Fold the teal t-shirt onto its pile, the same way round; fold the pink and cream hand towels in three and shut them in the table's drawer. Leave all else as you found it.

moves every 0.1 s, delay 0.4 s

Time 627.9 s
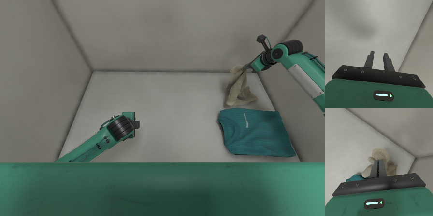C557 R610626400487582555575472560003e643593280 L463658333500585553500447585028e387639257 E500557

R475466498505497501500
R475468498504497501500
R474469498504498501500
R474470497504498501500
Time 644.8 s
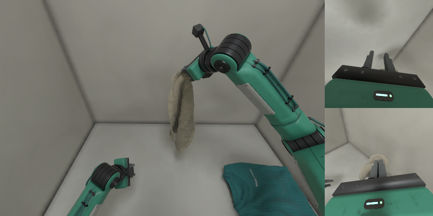C538 R521552382464550579569457558003e609584318 L464662341526580554485448584031e407655237 E500538

L502496512501501488500
L502495512501501488500
L502495511501501488500e498499506
L502495511501501489500e498499505
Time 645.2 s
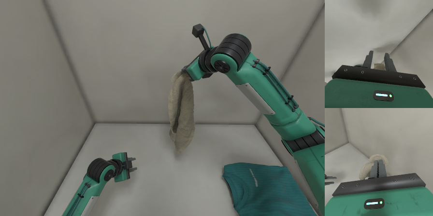C538 R521552382464550579569457558003e609584318 L465661348540573555477450583034e407655239 E500538

L503495510501500489500e501500505
L504495510501500488500
L504495510501501488500
L505494510502501488500
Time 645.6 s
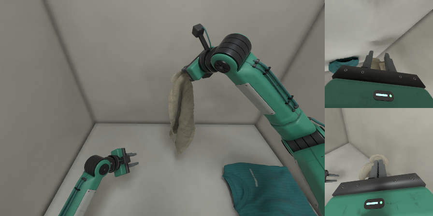C538 R521552382464550579569457558003e609584318 L466659354553564555469454583034e407655241 E500538

L505494509502500488500
L505495508501500488500
L506494508501501488500
L506494508501501489500
